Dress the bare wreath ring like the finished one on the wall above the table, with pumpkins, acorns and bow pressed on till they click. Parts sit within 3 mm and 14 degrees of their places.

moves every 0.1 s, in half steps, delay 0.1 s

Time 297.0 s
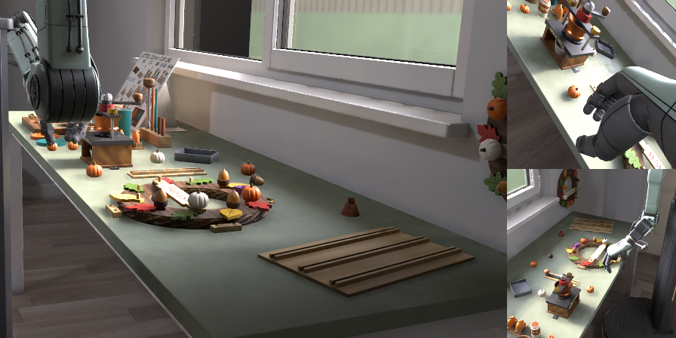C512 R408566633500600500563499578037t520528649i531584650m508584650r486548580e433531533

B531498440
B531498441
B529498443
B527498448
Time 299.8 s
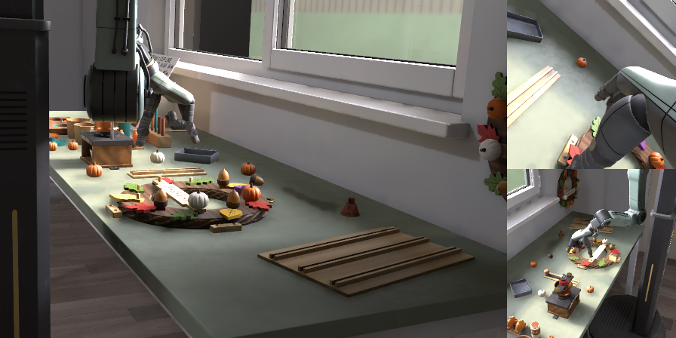C512 R461566643500600500585500552083t520487647i520625648m508552590r486548580e448531541

R538510579506476504500t500513501i500492501
R548512587508470506500t500511500i500491501
R556512581508468508500t499510500i499490501
R562510566510468506500t499510500i499490500
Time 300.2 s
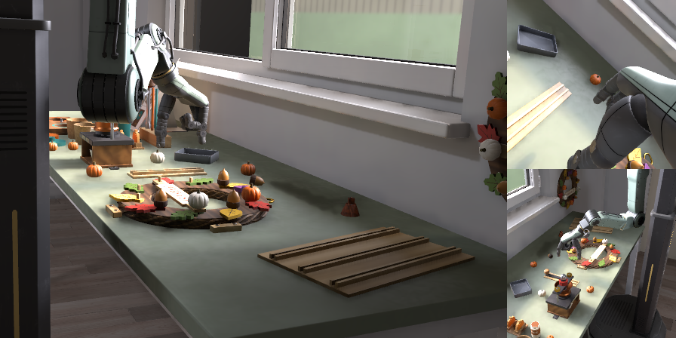C512 R470569660495600503573501569062t520502649i520615650m508552590r486548580e445533553

R565510558510468506500t500511500i500489500
R569508542508468508500t500511500i500490500
R575508526508468508500t500510500i500490500
R576508516508468508500t500509500i500490500
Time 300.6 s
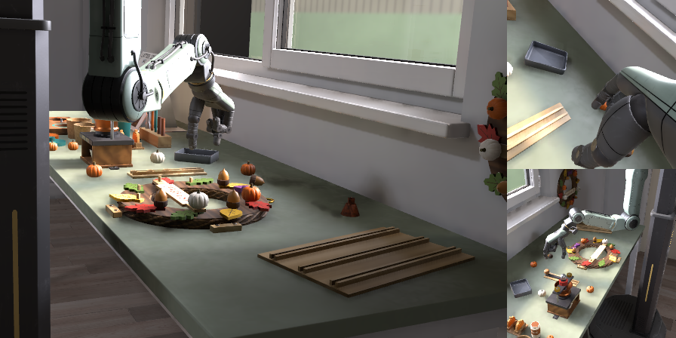C512 R484571672487599507553501585042t519515649i519601650m508552590r486548580e447533564

R576508502506468508500t500508500i500490500
R580508482504468508500t500498500i500498500
R579510468504470508500t500503499i500495499m500500499r500500499
R579512452504470508500t500499500i500498500r501500500
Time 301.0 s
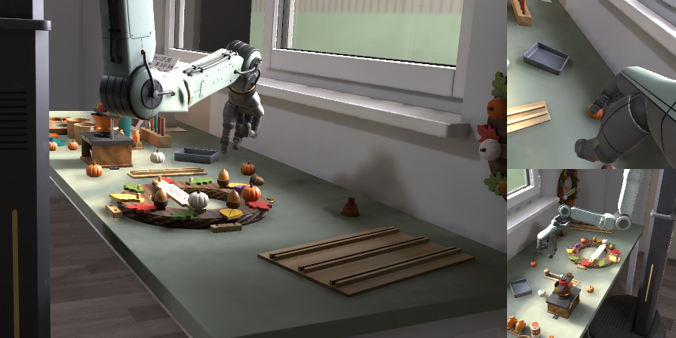C512 R501574670479598506531500595032t519521649i519593650m508552590r486548580e455532572

R576516434502468508500t500504500i500495500
R568522430500472508500
R549534445500480506500t501509499i501491499m500500498r500500498
R527536463498488504500t500501500i500498500m500500501r499500500
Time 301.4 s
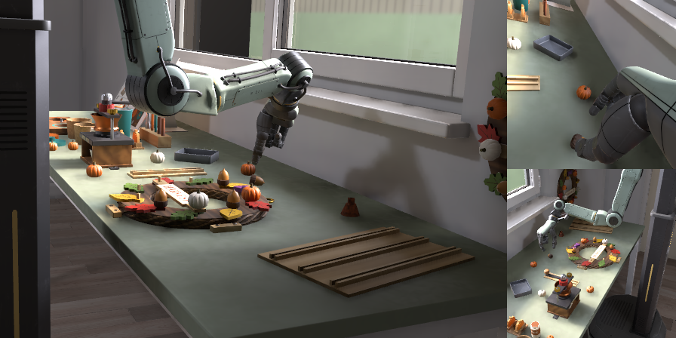C512 R517578657471596504509499600026t519525649i520588650m508552589r487548579e466530575

R510520484498494500500
hold
Rt500499500
Rm500501500
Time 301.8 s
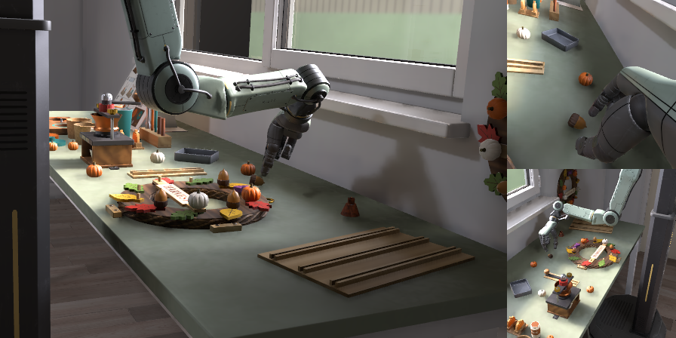C512 R519582653471596502505499600025t519526649i520587650m508552590r486548579e467530575

R500500500500500504500
R498502504500500510500
R496502508500500516500
R496504508501500520500
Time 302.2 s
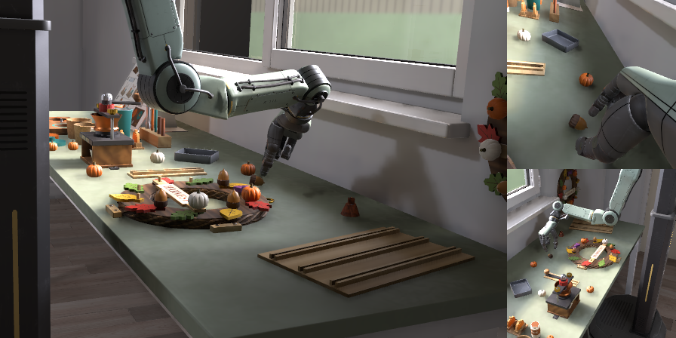C512 R518582654466594502505500600025t520526649i520587650m508552589r486548579e470529577

R496504506501500520500
R496504506501500520500
R494504506500500518500
R494504506500500518500
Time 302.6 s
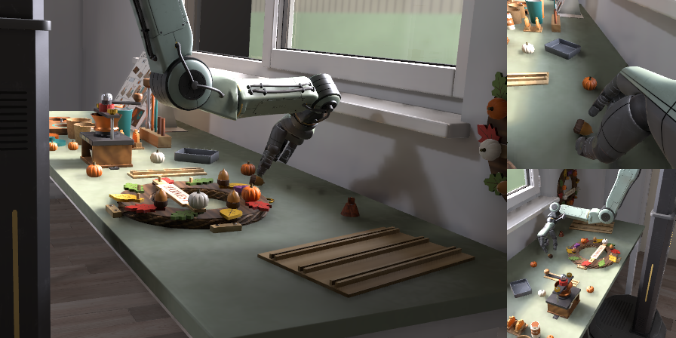C512 R517583656451587502505500600025t520526649i520587650m508552589r486548579e475527579

R496506508500500516500
R496506506500500516500
R496506506500500516500
R496506504500500514500
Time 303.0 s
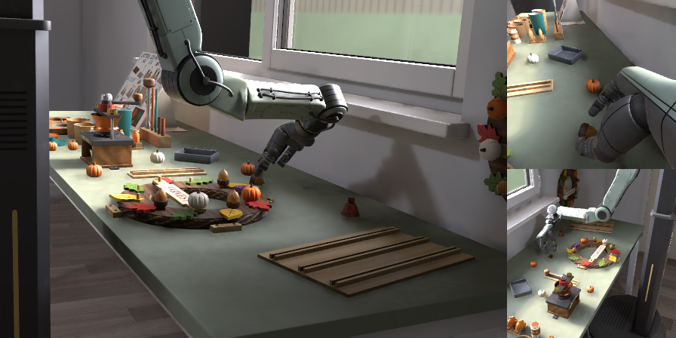C512 R515584657440580502505500600025t520526649i520587650m508552589r486548579e480525582

R496506504502500512500
R496508504502500512500
R498510504500500510500
R498516502500500506500
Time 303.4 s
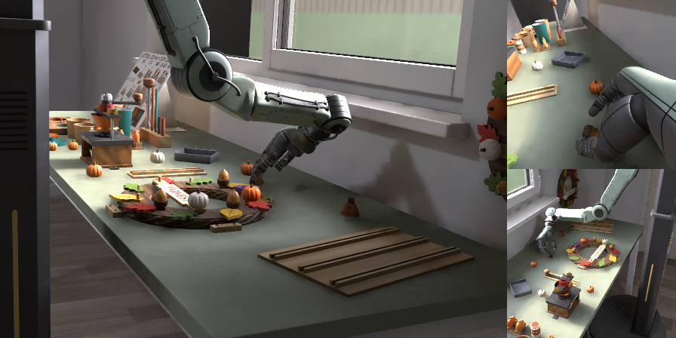C512 R514585658433574503504500600025t520526649i520587650m508552589r486548579e484523584

R498524502500500504500
R500524500
R500520500
R500512500
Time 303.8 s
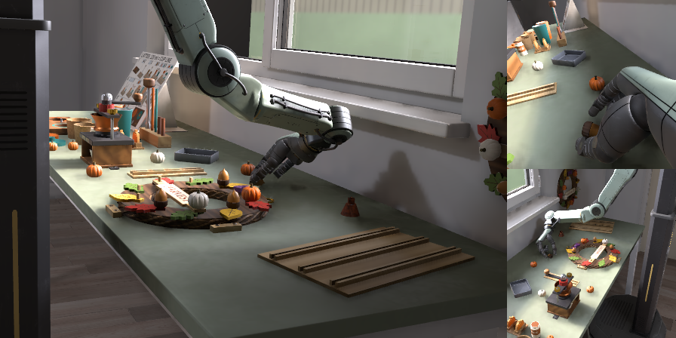C512 R514590658430572503504500600025t520526649i520587650m508552589r486548579e487521586

hold
hold
Rt500501500i500499500
Rt500504500i500495500
Rt500505500
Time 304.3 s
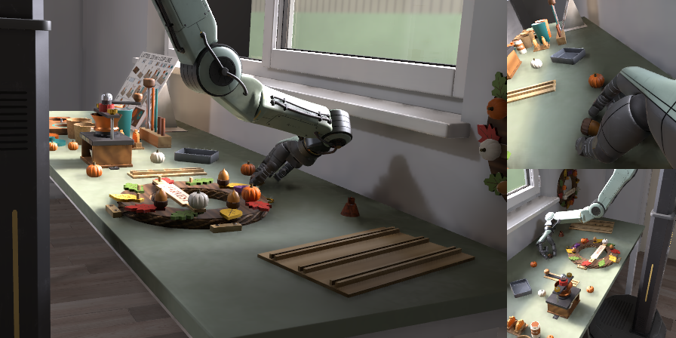C512 R514591658431572503504500600024t520526649i520586650m508552589r486548579e487521586

Ri501494500
Rt500504500i501494500
Rt500504500i501495500
Rt500504500i500495500
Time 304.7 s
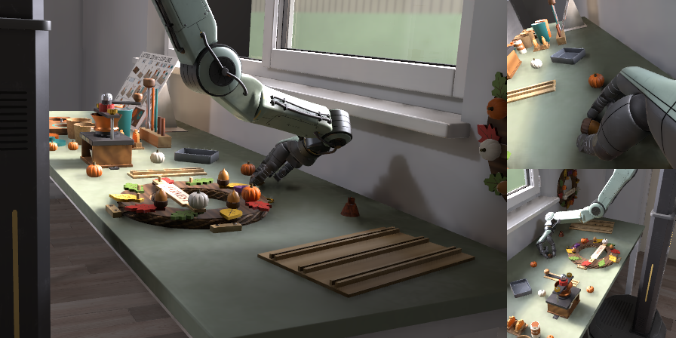C512 R514591658431572503504500600015t520531649i521579650m508553589r486548579e487521586

Rt500504500i500495500
Rt500501499i500497499
Rt500507498i501492497m500500498r500500498
Rt501513497i502487496m500500496r500500496
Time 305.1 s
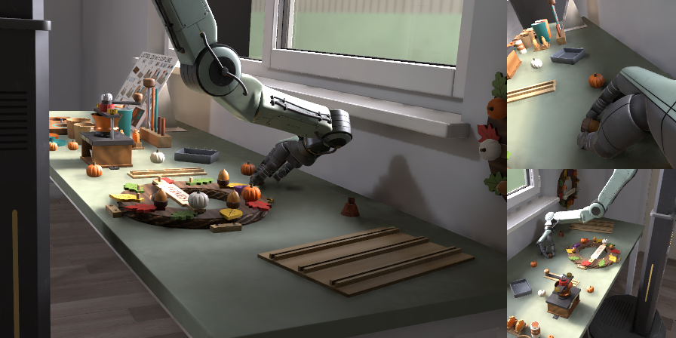C512 R514591658431572503504500600013t520533649i521576650m508553589r486548579e487521586

Rt501515496i502487496
Rt501515496i502487496m500500496r500500497
Ri502486496m500500496r500500497
Rm500500496r500500497
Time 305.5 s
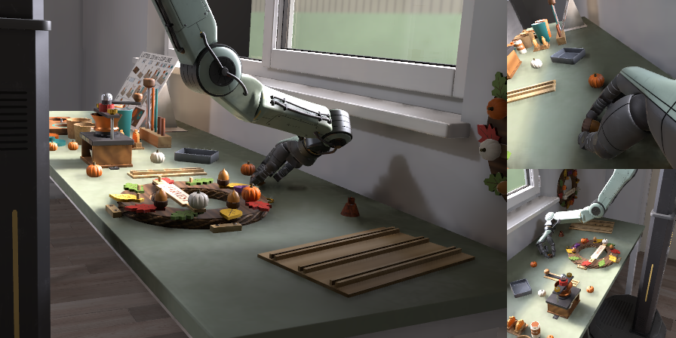C512 R514591658431572503504500600010t519535648i521575650m508553585r486549575e487521586

Rm500500496r500501497
Rm500500496r500501497
R500498500
R500480500500502496500t502514497m500500497r500501497
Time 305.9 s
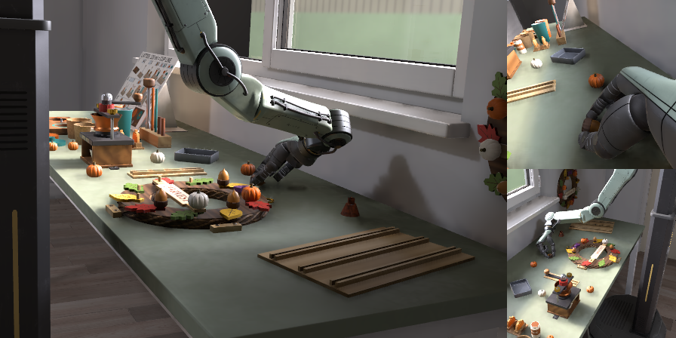C512 R514591658431572503504500600010t519535648i521575650m508553579r486550571e487521586

R498460500500502490500
R494460500497504480500m500501497r500501498
R494478500497508470500
R492492500497508464500
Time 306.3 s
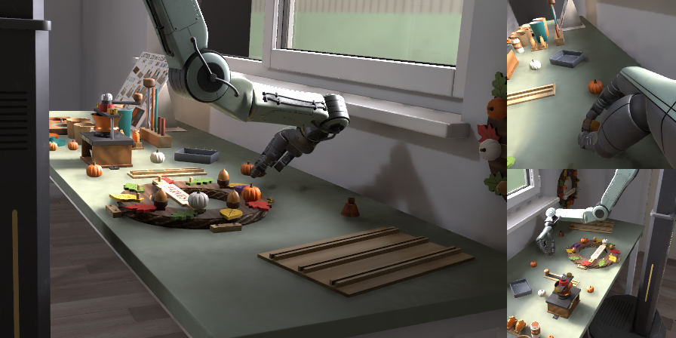C512 R514584659440580504507500600011t519535648i521575650m508554576r486551568e476527580

R490496500495508458500
R490496500495510454500
R488498500493512452500
R488498500491512450500
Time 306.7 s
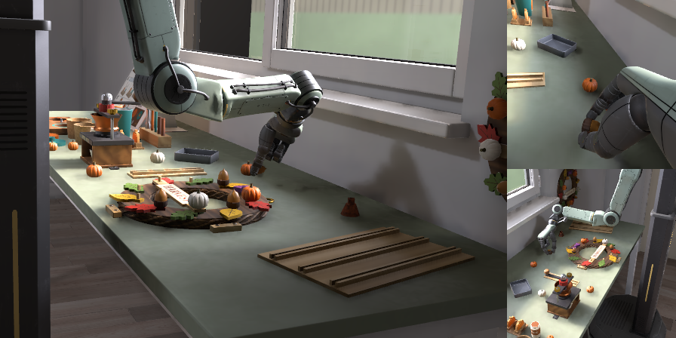C512 R513584659470595504515501599011t519535648i521575650m508554575r486551568e460531573

R488500502491510448500
R488500502491510448500
R490502502489512450500
R490502502489510454500
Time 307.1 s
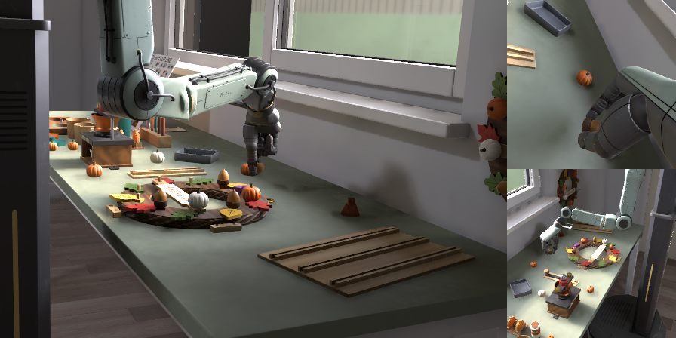C512 R512584659509600497524501597011t519535648i521575650m508554575r486551568e448533564

R490502502489508458500
R492504504487510460500
R492504504487510460500
R494504504487508460500
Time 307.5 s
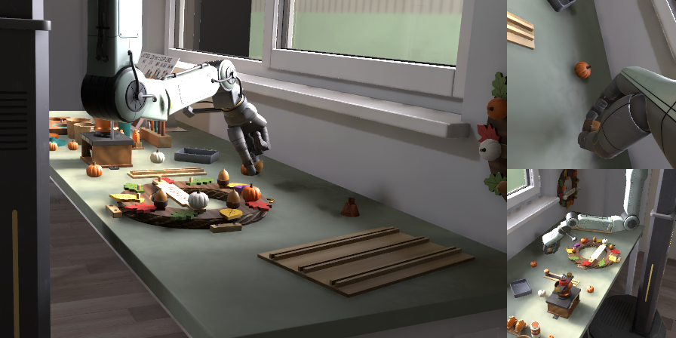C512 R512584659540591486532501595011t519535648i521575650m508554575r486551568e445533560

R494506502485508462500
R494506502485508462500
R494508502483510458500
R496512504483510458500
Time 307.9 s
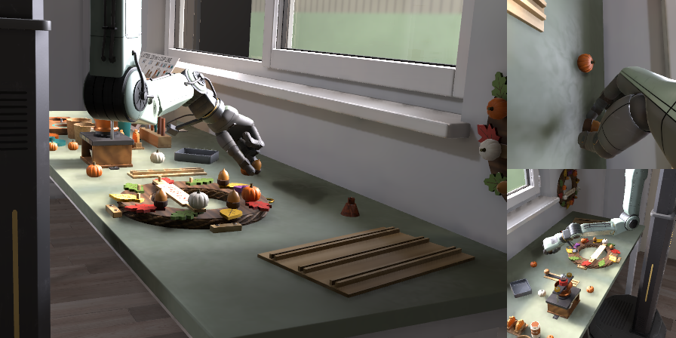C512 R511584659563573473538500592011t519535648i521575650m508554575r486551568e446533563

R496530504487508468500
R498546502492504482500
R500536500
hold
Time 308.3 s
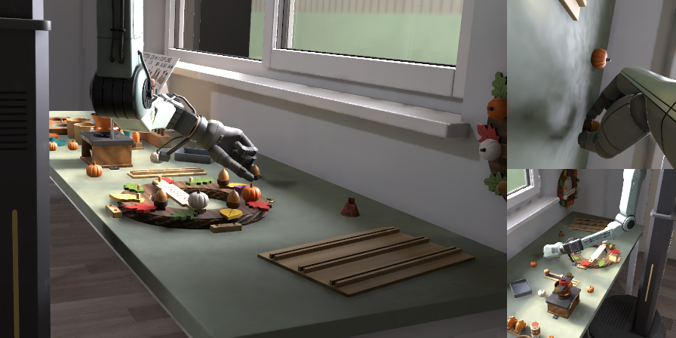C512 R511591659575556464543500590011t519535648i521575650m508554575r486551568e447533569

R500500498500500500500
hold
hold
R500504500
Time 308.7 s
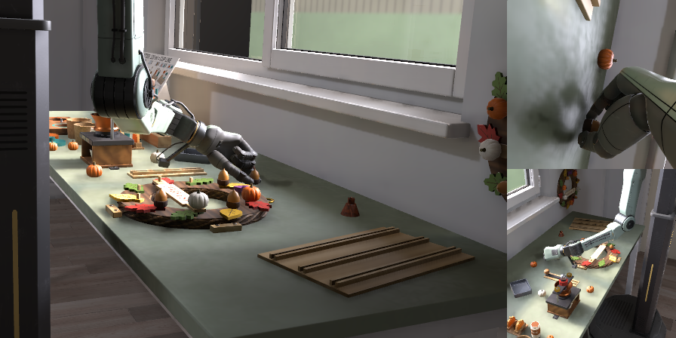C512 R511591659575556464543500590011t519535648i521575650m508554575r486551568e447533569

R500508500
hold
R500504500
hold
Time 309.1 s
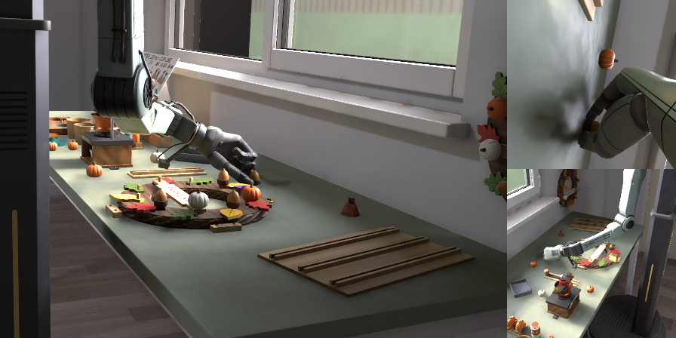C512 R511592659575556465543500590011t519534649i521575650m508554575r486551568e447533569

hold
Rt501508498i501493498
Rt500501500i500500501
Rt500499500i500501500
hold
Rt500500499i500501500
Rt500500499i500502500
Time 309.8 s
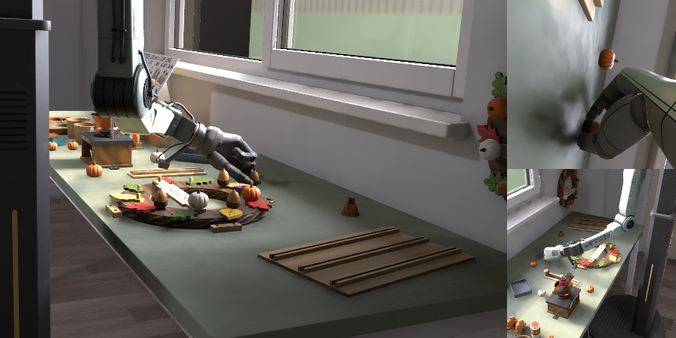C512 R511592659575556464543500590014t519532649i521575650m508554575r486551568e447533569

Rt500496500i499507500m500500501r500500501
Rt500492500i498513500m500500502r500498505
Rt500492500i498516500m500498509r500499506
Rt501495500i499513500m500500507r500499507
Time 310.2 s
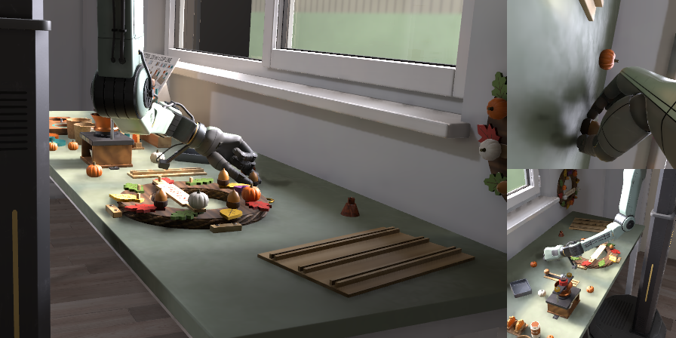C512 R511592659575556464543500590023t519527648i520584650m508554577r486549571e447533569

Ri499508500m500500507r500499506
Ri500501500m500500506r500499505
Rt502505500i501496500
Rt502511499i502489499m500499500r500501498
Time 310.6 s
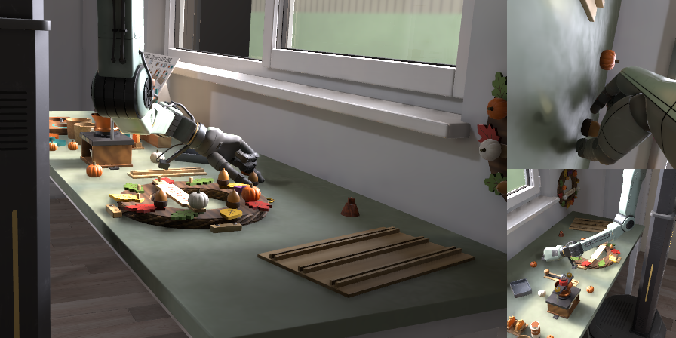C512 R511592659575556464543500590030t518524648i519593650m508553587r486548579e447533569

Rt502516497i502484498m500500496r500500496
hold
Rt501504499m500500496r500500497
Rt500502501i500498500m500500496r500500497
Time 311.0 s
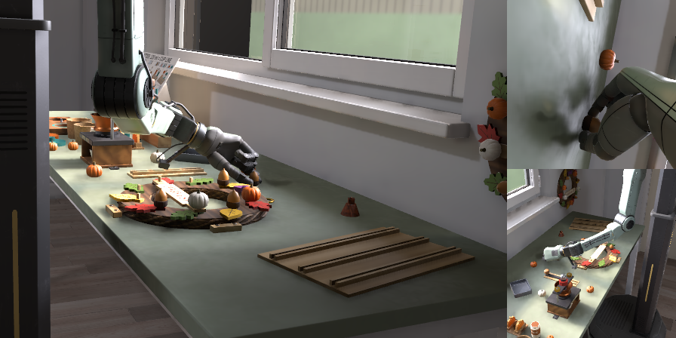C512 R511592659575556464543500590010t520537646i520581648m508552584r486548575e447533569

R500494498t499494502i499506501r500501497
R500472498t500494502r500501498
R502450500t500493501m500500503r500500502
R502444500t500493501i500501501m500500508r500499507
